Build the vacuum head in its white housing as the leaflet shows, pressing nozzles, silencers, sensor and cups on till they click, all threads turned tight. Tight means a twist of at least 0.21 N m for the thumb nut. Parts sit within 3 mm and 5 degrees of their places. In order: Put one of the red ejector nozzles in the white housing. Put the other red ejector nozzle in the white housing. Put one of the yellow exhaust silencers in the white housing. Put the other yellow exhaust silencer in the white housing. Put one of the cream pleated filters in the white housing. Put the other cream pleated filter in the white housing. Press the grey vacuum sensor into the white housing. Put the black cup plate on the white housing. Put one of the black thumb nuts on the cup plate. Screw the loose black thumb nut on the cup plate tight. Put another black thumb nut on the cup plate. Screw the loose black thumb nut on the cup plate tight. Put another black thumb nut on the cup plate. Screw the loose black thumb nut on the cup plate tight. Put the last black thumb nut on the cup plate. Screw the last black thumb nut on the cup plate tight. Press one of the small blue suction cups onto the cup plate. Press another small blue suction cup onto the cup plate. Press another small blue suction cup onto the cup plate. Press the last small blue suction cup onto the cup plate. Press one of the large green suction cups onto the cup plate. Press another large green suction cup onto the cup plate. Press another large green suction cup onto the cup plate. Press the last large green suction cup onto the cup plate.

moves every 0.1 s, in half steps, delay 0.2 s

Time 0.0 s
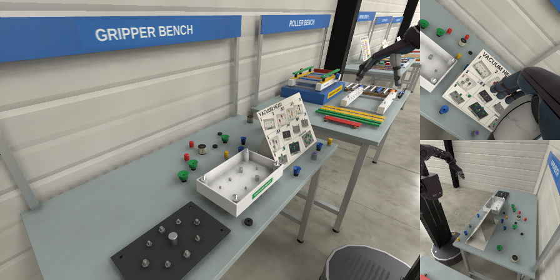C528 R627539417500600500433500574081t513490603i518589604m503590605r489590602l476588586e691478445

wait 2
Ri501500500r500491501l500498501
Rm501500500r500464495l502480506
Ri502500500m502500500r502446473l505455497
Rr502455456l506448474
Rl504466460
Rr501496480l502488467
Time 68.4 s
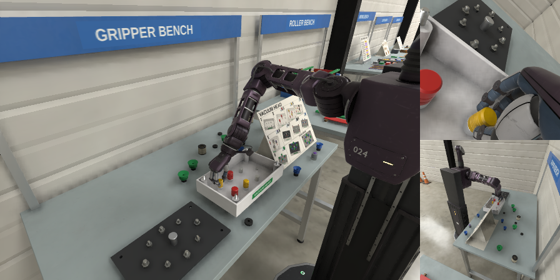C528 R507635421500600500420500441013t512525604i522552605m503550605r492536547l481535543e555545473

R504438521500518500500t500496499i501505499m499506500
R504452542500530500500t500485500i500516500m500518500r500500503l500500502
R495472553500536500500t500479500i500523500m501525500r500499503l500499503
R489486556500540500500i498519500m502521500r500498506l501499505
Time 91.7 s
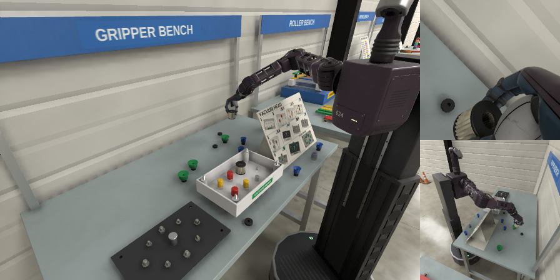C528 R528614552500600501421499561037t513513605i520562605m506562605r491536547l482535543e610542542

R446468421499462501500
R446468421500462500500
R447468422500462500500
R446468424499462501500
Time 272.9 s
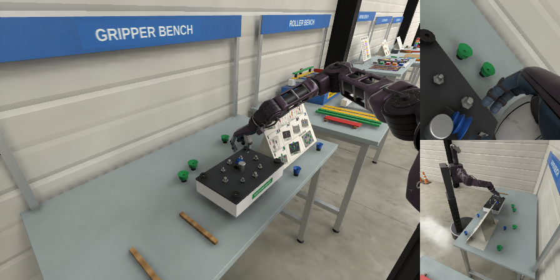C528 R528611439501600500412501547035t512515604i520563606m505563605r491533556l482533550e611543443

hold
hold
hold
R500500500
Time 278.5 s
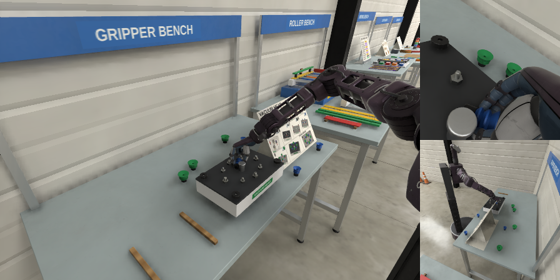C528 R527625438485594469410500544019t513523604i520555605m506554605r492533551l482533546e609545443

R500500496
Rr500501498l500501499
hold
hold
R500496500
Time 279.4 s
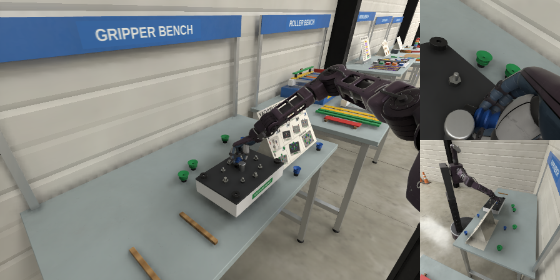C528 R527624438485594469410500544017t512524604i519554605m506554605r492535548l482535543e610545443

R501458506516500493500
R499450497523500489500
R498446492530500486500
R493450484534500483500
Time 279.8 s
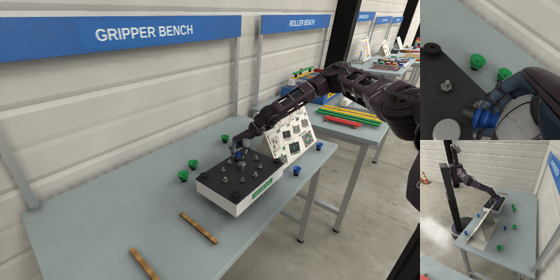C528 R527617441489596476410500544017t512524604i519554605m506554605r492535548l482535543e612542443

R487458476533500485500
R473478455522494490500
R459498437509488496500
R446510420501484498500
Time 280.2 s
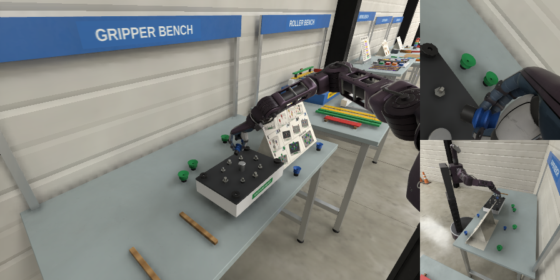C528 R525607438499600498410500543017t512524604i519554605m506554605r492535548l482535543e611542443

R440514411500482500500
R438516406500482500500
R440516407500482500500e426542476
R442520408500482500500
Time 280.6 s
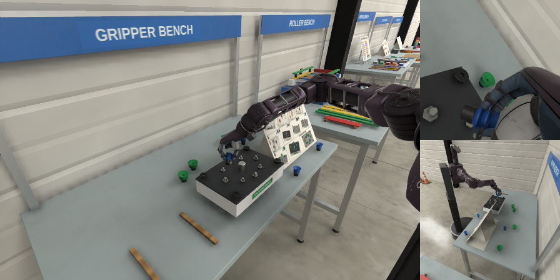C528 R514609422500600500405500533017t512524604i519554605m506554605r492535548l482535543e599551441

R442524408501480503500
R444532407499480502500
R448536409500482500500
R448540412500482500500
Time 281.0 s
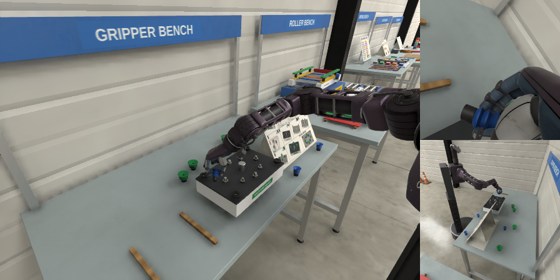C528 R502614403500600500402500520017t512524604i519554605m506554605r492535548l482535543e584560435

R448540412499480502500
R448540412501480503500
R448540412501482503500
R449540410500482500500
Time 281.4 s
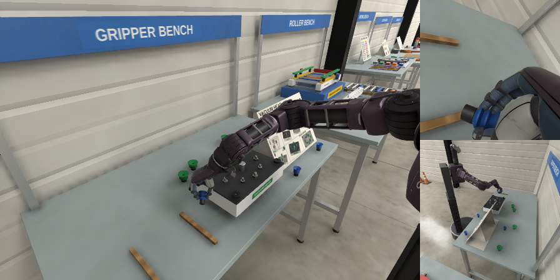C528 R490623384501600500400501506017t512524604i519554605m506554605r492535548l482535543e570569424

R450538413500482500500
R458534427501484503500
R468526445501488503500
R483512471499494502500
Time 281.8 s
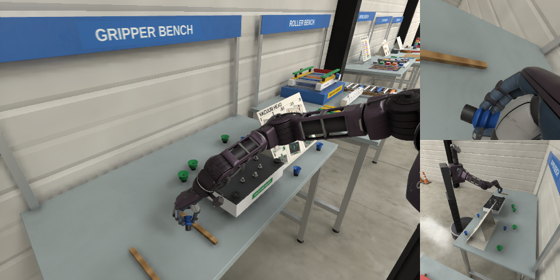C528 R479632365501600500400501492017t512524604i519554605m506554605r492535548l482535543e556576406

hold
R501498498
hold
hold
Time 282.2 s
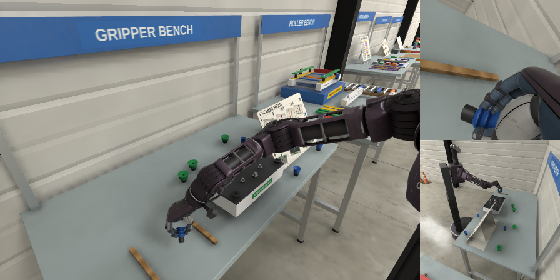C528 R476634361500600500401500489017t512524604i519554605m506554605r492535548l482535543e554577402

hold
hold
R504498500
hold
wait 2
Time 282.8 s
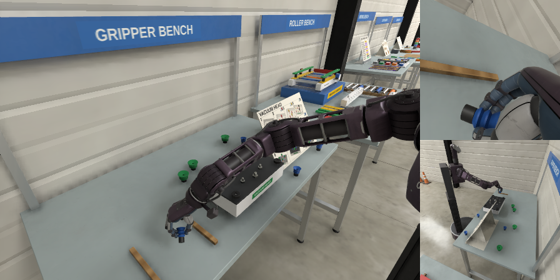C528 R476634361500600500401500489017t512524604i519554605m506554605r492535548l482535543e554577402

R502502497515500502500
R501504494528500503500
R502504492535500505500
R502506492536500503500
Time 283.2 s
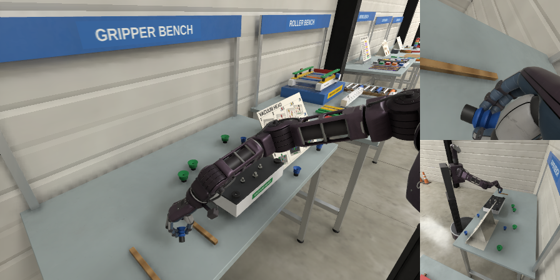C528 R476634362500600503401500489017t512524604i519554605m506554605r492535548l482535543e554577402

R501506494536500503500
R501506494535500505500
R504506493535500505500e483496466
R504508493535500505500e480486464
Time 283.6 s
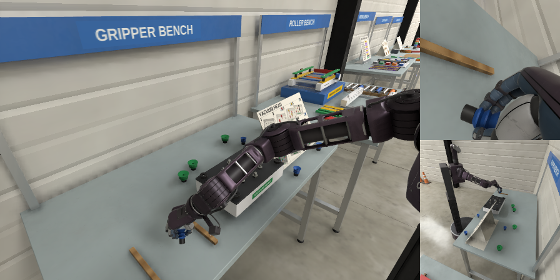C528 R476635361497596528401500489017t512524604i519554605m506554605r492535548l482535543e551577396

R501508494536500503500e478486456
R501510494536500503500e482490453
R503512495535500505500e484494450
R503512495533500504500e486496449
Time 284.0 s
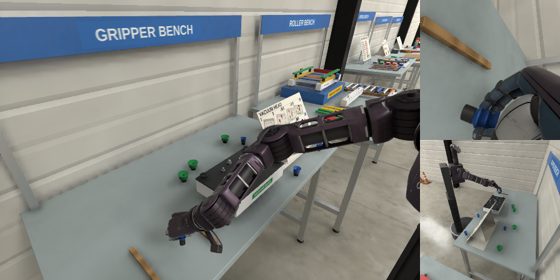C528 R476637361494584553401500489017t512524604i519554605m506554605r492535548l482535543e546575385

R503512495535500505500e490500444
R503512495536500503500e493504439
R501510494536500503500e498508435
R501512494533500504500e502512436
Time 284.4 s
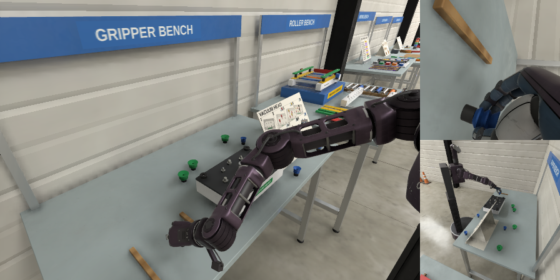C528 R476640361492569572401500489017t512524604i519554605m506554605r492535548l482535543e543575374

R502522497520500503500e506516448
R504528498e508516465
R503520499e505510480
hold
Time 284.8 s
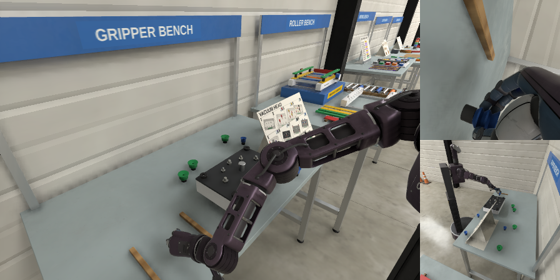C528 R476642361491554583401500489017t512524604i519554605m506554605r492535548l482535543e544577365

hold
hold
R502502497
R504504498
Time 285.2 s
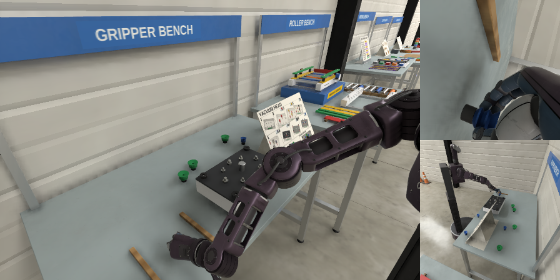C528 R476645361491554583401500489017t512524604i519554605m506554605r492535548l482535543e545579362

R503506499
R501508498
R501508498
R503508499
